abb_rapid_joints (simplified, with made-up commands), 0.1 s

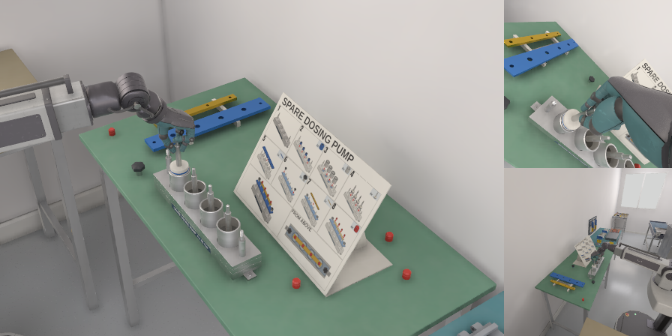R joints 10 93 52 11 -60 -23, 671 -70 168, -3 -3 -100, 99 16 -4, 5, tips 15 37 123, 22 57 122, 4 57 123, -9 32 78, -18 33 70. Torso joints 695. Base. Camera 159 -1388 1220, 38 68 -63, 87 -49 -1
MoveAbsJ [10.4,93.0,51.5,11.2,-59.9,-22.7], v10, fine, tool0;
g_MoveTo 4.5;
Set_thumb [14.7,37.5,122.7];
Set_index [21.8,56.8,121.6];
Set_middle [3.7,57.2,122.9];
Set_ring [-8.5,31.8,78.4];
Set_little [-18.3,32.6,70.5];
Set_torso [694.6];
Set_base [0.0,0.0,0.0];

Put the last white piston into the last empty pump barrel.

MoveAbsJ [10.5,93.1,51.1,11.2,-60.1,-22.7], v20, fine, tool0;
g_MoveTo 0.0;
Set_thumb [14.2,39.0,122.2];
Set_index [21.8,56.3,121.6];
Set_ring [-9.4,31.2,77.9];
Set_little [-18.0,32.8,71.0];
Set_base [0.1,0.0,0.0];
